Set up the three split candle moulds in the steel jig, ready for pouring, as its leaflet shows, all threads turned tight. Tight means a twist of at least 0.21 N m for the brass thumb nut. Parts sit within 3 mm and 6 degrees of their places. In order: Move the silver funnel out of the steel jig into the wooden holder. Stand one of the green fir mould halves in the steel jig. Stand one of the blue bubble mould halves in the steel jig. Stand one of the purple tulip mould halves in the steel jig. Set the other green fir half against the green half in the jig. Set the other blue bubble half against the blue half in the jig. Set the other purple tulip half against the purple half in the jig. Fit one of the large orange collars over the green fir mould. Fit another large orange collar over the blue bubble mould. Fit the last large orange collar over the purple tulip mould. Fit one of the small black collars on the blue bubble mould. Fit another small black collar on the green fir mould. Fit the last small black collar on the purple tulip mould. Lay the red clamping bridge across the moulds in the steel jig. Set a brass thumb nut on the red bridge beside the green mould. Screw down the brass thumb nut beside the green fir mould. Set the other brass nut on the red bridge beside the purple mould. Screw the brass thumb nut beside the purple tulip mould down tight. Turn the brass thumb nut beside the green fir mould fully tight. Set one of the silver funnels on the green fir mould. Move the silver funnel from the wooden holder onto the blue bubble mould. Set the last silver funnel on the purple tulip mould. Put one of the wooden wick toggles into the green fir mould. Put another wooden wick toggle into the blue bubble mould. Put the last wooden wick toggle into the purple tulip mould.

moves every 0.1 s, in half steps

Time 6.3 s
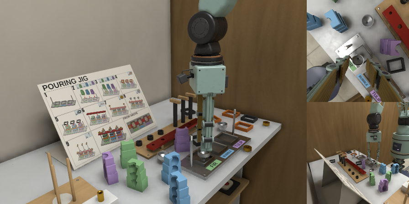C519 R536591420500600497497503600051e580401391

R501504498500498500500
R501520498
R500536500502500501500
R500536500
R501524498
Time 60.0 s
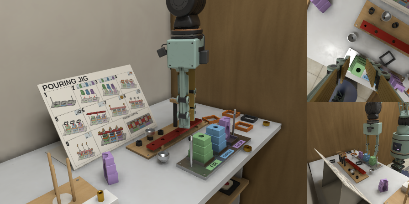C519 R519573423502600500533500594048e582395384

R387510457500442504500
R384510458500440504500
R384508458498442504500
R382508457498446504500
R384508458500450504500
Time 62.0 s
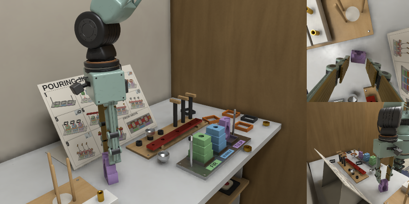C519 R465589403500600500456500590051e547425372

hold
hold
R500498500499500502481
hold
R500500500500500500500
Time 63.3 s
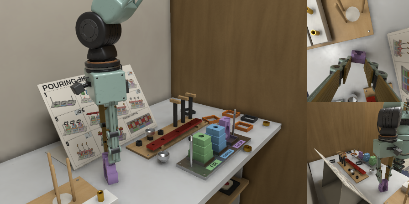C519 R465589403500600500456500590038e547425372

hold
hold
R504472502
R513442505500502500500
R538418514500506500500
R564418525500512500500
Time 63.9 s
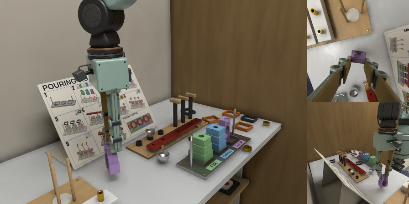C519 R469579404499600500458499591038e553417372

R590430535499520497500
R604446538497528496500
R613464543497534496500
R617470545498538495500
R617476545500542496500
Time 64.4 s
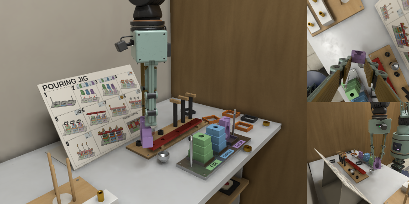C519 R496565415497600500483500599038e574398376

R617478545498544495500
R617474545500546496500
R617474545500546496500
R618476543500546496500
R619476546498548495500
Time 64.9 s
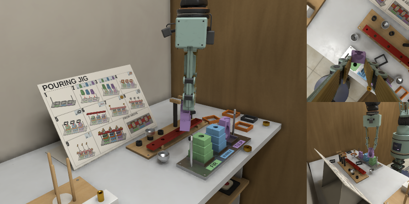C519 R527558427497600500525501597038e594386381

R617480545498546495500
R616486546499542493500
R616502551501538494500
R610518553500534496500
R593544550500528496500
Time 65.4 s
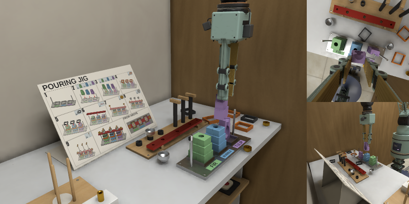C519 R558557439498600499559502581038e611380388

R573566546500520496500
R544588540503512495500
R522596530504508497500
R506580519504504497500
R499554511
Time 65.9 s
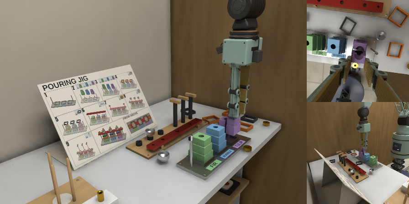C519 R569578449499600499568501573038e607391404

R495526504
hold
hold
hold
hold
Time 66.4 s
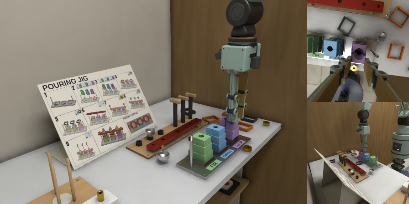C519 R569581449500600500568500573038e605393406

R497504501
R496506503
R496508503
R497508501
R500510500
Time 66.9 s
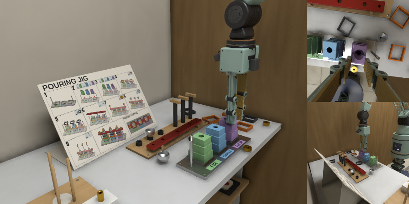C519 R568583449500600500568500573038e604394407

R500510500
R500508500
R500508500
R500508500
R500508500
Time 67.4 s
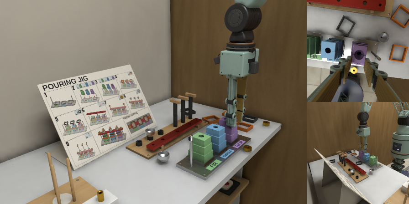C519 R568586449500600500568500573038e603396408

hold
R500502500
hold
hold
R500500500
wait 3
R500500500500500500510
hold
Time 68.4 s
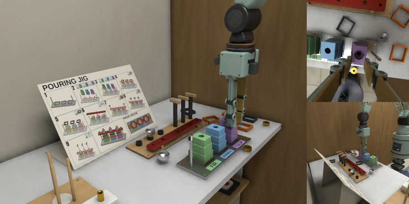C519 R568586450500600500568500573038e603396408

hold
hold
hold
hold
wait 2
R500474500
